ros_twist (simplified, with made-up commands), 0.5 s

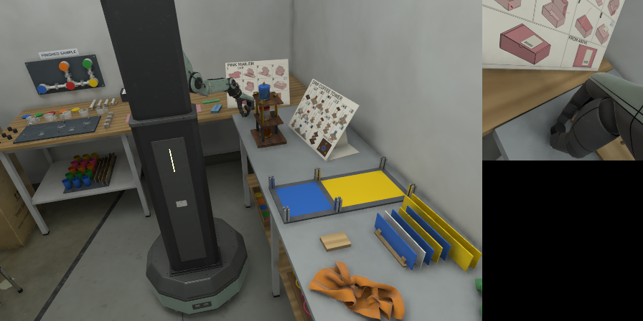R 534 -433 22, 0 0 -100, 47 -88 0, 6, tips 19 38 149, 21 75 151, 8 52 89, -13 49 80. Base. Camera -1328 -131 885, 83 -11 -54, -18 -98 -7

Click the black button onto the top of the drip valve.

twist: {linear: {x: 0.000, y: 0.000, z: 0.002}, angular: {x: 0.00, y: 0.00, z: 0.00}}
gripper: {position: 0.000}
thumb: {thumb_x: 0.004, thumb_y: 0.020, thumb_z: -0.008}
index: {index_x: 0.003, index_y: -0.020, index_z: -0.008}
middle: {middle_x: 0.001, middle_y: 0.000, middle_z: -0.013}
ring: {ring_x: 0.000, ring_y: 0.001, ring_z: -0.012}
cmd_vel: {linear: {x: 0.000, y: 0.000}, angular: {z: 0.000}}
